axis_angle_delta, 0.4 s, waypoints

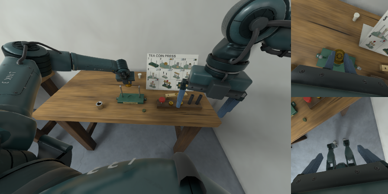R 345 -69 322, 0 0 -100, 0 -100 0, 110. L 622 326 155, 54 20 -82, 35 -93 1, 27. Base. Head 18 43. Camera 108 26 546, 70 23 -68, 31 -95 0

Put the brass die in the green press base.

right position: 0.0 0.0 0.0
left position: -1.7 -1.4 -6.1; rotation: -0.03 0.11 -0.99 4.1; gripper: 0.0
base: 0.0 0.0 0.0
